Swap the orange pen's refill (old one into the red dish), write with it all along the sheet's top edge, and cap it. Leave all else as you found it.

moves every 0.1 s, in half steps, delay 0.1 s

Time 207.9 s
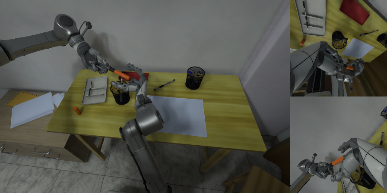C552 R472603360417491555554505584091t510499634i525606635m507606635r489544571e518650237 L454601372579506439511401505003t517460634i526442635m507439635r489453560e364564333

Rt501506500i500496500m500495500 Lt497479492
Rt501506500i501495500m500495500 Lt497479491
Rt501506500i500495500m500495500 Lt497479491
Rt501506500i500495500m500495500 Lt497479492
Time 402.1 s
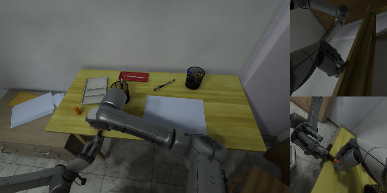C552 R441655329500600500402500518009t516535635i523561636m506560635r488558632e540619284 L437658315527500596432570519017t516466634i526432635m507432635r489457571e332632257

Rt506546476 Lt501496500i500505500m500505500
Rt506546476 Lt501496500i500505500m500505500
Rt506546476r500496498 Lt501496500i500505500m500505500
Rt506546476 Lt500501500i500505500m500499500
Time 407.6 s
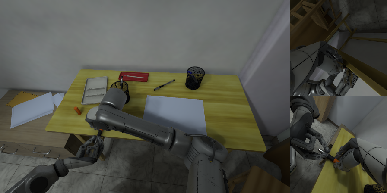C552 R441655329500600500402500518009t516535635i525560635m506560635r489559632e540619284 L437657315528499596413458525005t517459634i526437636m505439635r489453560e339638217

Rt507547476 Lt500500499i500499500m500499500
Rt507547476m500486492 Lt499504499i499495499m500495499
Rt507547476 Lt498510500i499492499m501490499r500502505
Rt507547476 Li499492499m502490500r500503507
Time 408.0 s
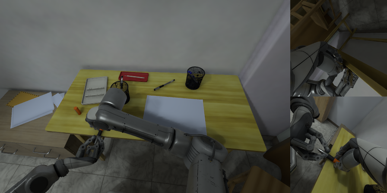C552 R441655329501600500402500518009t516535635i525560635m506560635r489559632e540619284 L437657315528499596413458525011t517462633i526433635m505436635r489453560e339638217

Rt507547476m499485492 Li500497500m501495501r500503507
Rt507547476 Lr500501506
Rt507547476 Li500502500m500501500
Rt507547476 Li500501500
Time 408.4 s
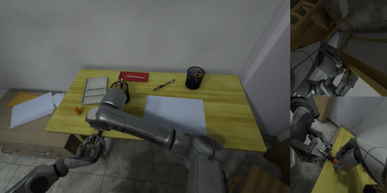C552 R441655329501600500402501518009t516535635i525560635m507560635r489559632e540619284 L437657315528499596413458525025t515470634i525428635m506428635r489457570e339638217

Rt507547476 Lr500500501
Rt507547476 L502500499497500488500
Rt507547476 L505502497491500468500
Rt507547476 L502506499485498448500e396430700
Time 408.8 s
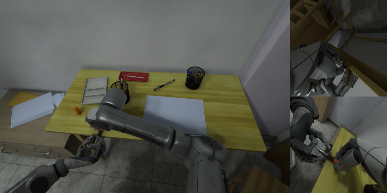C552 R441655329500600501402500518009t516535635i525560635m507560635r489559632e540619284 L438656315527499596410465525025t515470634i525429635m507429635r489457571e337637219

Rt507547476m498484491 L494508502479498430500
Rt507547476 L494502502476502415500
Rt507547476m500486493 L499498498475502406500
Rt507547475m503490495r500497499 L503498498474502405500e542528532
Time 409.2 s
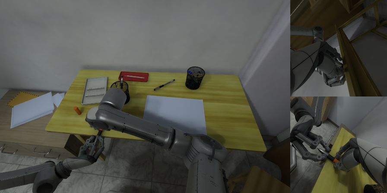C552 R441655329501600500402501518009t516535635i525560635m502559634r489558632e540619284 L437658315526500596406521526025t515470634i525429635m507429635r489457571e323625256

Rt507547476m503489495 L505498497479502419500
Rt507547476m501487493 L505498497487500442500
Rt507547476m500486492 L503498498493500471500
Rt507547476m499485491r500496498
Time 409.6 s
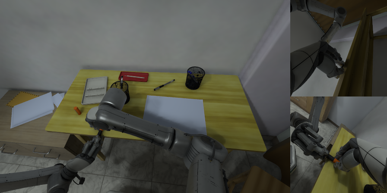C552 R441655329501600500402501518009t516535635i525560635m507560635r489559632e540619284 L437658315527500596430569520025t515470634i525429635m507429635r489457571e330630260

Rt507547476
Rt507547476m499485492 L502500499500498500500
Rt507547476
Rt507547476m500486493r500497499 Li500501500m500502500
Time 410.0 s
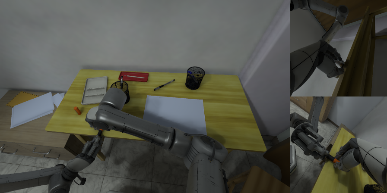C552 R441655329501600500402501518009t516535635i525560635m505560634r488559631e540619284 L437658315527500596431570520025t515470634i525429635m507429635r489457571e331631260

Rt507547476m501487493 L505500497500494500500t500497500i500504500m500504500
Rt507547476m500486493 L507500496500490500500m500504500
Rt507547476m499484492 Lt500497500i500504500m500504500
Rt507547476 Lt500497500i500504500m500504500
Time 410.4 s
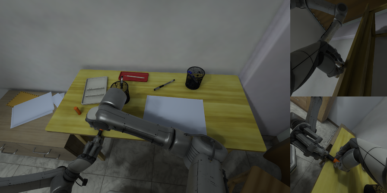C552 R441655329501600500402501518009t516535635i525560635m507560635r488559632e540619284 L438658314523500597430570517018t516467634i525432635m507433635r489457571e333633258

Rt507547476m497483490 Li500504500m500505500
Rt507547476i495476488m495481489 Lt500497500i500504500m500505500
Rt508547476 Lt500497501i500504500m501500500
Rt508547476m496482490 Li500504500
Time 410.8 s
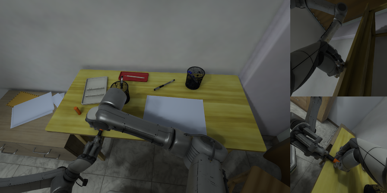C552 R441655329501600500402501518009t516535635i526560635m507560635r488559632e540619284 L438658314523500597430570516011t516464634i526437635m507437636r489457571e333633257

Rt508547476i494477488m499486492 Lt501496500i500505500m500499499
Rt508547476m500487493 Lt501494500i500499500
Rt508547476 Lt501496500i500499500
Rt508547476i493477489 Lt501491497i498506498m500505498r500500499
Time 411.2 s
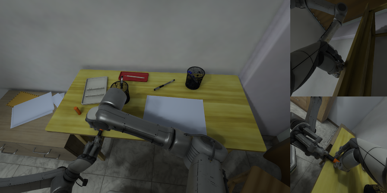C552 R441655329501600500402501518009t516535635i527560635m505560635r488559632e540619284 L438658314523500597430570516008t517461635i526438636m507435635r489457571e333633257

Rt508547476 Lt502483493i497513496m499510496r500500497
Rt508547476 Lt501483493
Rt508547476 L502498499t501483494i498511496r500500497
Rt508547476 Lt501483494r500500497
Rt508547476i493477488 Lt501483494m500507497r500500497
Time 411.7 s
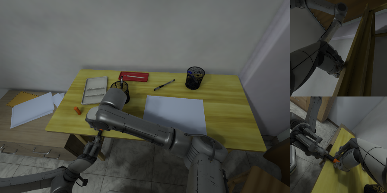C552 R441655329500600500402500518009t516535635i527560635m505560635r488560632e540619284 L438658314523500597430570516004t517459634i525440636m506438634r489457568e333633257

Rt508547476 Lt501483493r500500497
Rt508547476i493476488 L502498499500500504500t501483493r500499497
Rt508547476 L502498499504500517500t501483494r500499497
Rt508547476 L499498498508500535500t500483494r500499497
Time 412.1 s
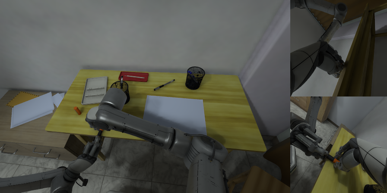C552 R441655329500600500402500518009t516535635i527560635m505560635r488560632e540619284 L438658314523500597429569517004t517460634i526441636m506438634r489456564e333633257

Rt508547476 L499498498513500553500t500483494r500499498
Rt508547476 L499498498516500568500t500483494r500499499
Rt508547476r501496499 L499498498517500575500t500481493i498510496m500508497r500498499
Rt508547476 L501498497516502573500t500479491i497512495m500509496
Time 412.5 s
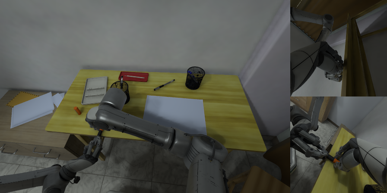C552 R441655329501600500402500518009t516535635i526560635m505560635r488560632e540619284 L438658315522500598409537521003t517459634i526441635m506438634r489455561e327628257

Rt508547476 L501498497513502561500t500482493i497511496m500508497e492506443
Rt508547476 L501500497510502541500t499485494i497510496m501506497
Rt509548475 L501500497505500523500t499483494i497512495m501508497
Rt509548475 Lt499481492i497514494m501509495
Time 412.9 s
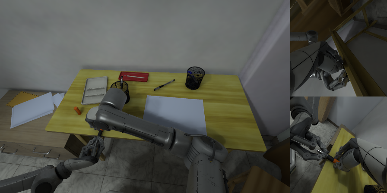C552 R440655329500600501402500518008t516534635i526559635m505559634r489559632e540619284 L438658314523500597403494523002t517458633i526440636m506438635r489453560e324628247

Rt509547475 Lt500478491i496515494m500510495
Rt509547475 Lt500478491
Rt509547475 L499500498500500500500t499480491i496514494
Rt509547476i494477488r500496499 Lt498487495i498510496m501506497
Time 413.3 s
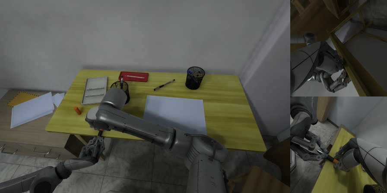C552 R441655329500600501402500518008t516534635i526559635m505559634r489559632e540619284 L438657314523500597403490523002t517458634i525440636m506438635r489453560e325629245

Rt509547476 Lt498487495
Lt498487495i497511495
Lt497487495
Lt497487495
Lt497487495
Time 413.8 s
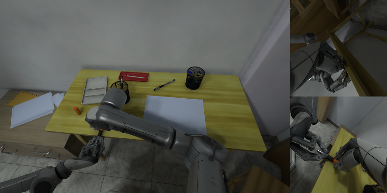C552 R441655329500600501402500518008t516535635i526559635m505559634r489559632e540619284 L438657314523500597403490523003t517458633i526440636m506438635r489453560e324629245

Rt506535486i496483492m501491496r500497499 Lt497487495
R502508499t502511497i499495498m500497499r500499500 Lt497487495
R502506499t500499500i500501500m499500500r500501500 Lt497487495
Rm499501500 Lt496487495
Ri500501500m500501500r500502500 Lt496487495
Rt500501500i500501500m500501500 Lt496487495
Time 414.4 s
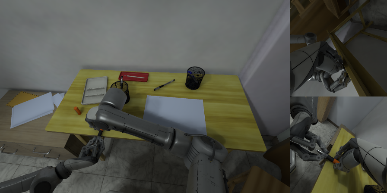C552 R440655329500600500402500518013t515531635i526560635m505560634r489560632e540619284 L438657314523500597403490523003t517458633i525441635m506437635r489453560e324629245

Rt500498500i500503500m500503500r500504500 L502498499t496487495i498510496
Rt499496499i500507500m500508500r500508499 Lt496489496i498509497m500505498
Rt500497499i499508500m501510501r500509499 Lt496491497i499507497
Rt500498499i499505500m501506501 Lt496491497i498507498
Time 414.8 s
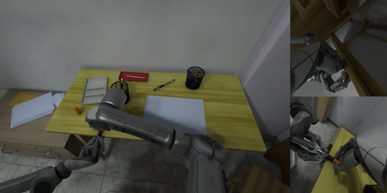C552 R440655329501600500402501518017t515531635i526564635m505565634r489564632e540619284 L438657314523500597403490523003t517459634i526442635m506438635r489453560e325629245

Rt500499499m501501500 Lt496491497i498506498
Rt500502500i500499500m501498500r499497500 Lt496490497
Rt501504500i500496500m501495500r499495500 Lt496490497
Rr500495500 Lt496490497
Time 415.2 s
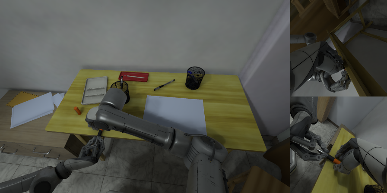C552 R440655329500600500402500518022t515530634i525568635m506570635r489570631e540620284 L438657314523500597403490523003t517459634i526442635m506438635r489453560e325629244

Rt501504500i500496500m500495500r500495500 Lt496490496
Ri500496500m500495500r500495500 Lt496490496
Rt501504500i500496500m500495500r500495500 Lt496490496
Rt500499500i500495500m500495500r500495500 Lt496490497
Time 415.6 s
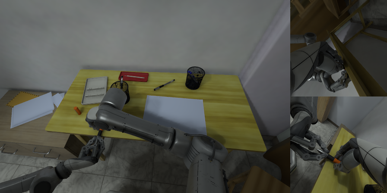C552 R441655329500600500402500518015t516533634i525564635m507563635r489563631e540619284 L438657314523500597403490523003t517459634i526442635m506438635r489453560e325629244

Ri499495500m500501500r500500499 Lt496490497
Rt501511497i499496498m500497498r500498499 Lt496490497
Rt503530489i497488494m499493496r500496498 Lt496490497
Rt506542481i496480490m499488495 Lt496490497
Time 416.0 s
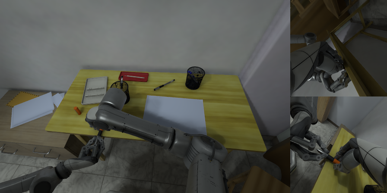C552 R440655329500600500402500518013t516532634i525561636m507561635r489560631e540619284 L438657314523500597403490523003t517459634i526442635m506438635r489453560e325629244

Rt506543478i496478489m499488494r500494498 Lt496490496
Rt505542479m500488494 Lt496490496
Rt505541479 Lt496488496i498507497
Rt505541479 Lt496490497i499506498
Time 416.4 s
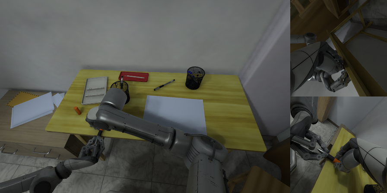C552 R441655329500600500402500518009t516535634i526560635m506561635r488560631e540619284 L438657315523500597403490523003t517460634i525442635m506438635r489453560e325629244

Rt505542479i494479490 Lt496490497
Rt505542479 Lt496490497
Rt505542479 Lt496490496
Rt505542479 Lt496490496
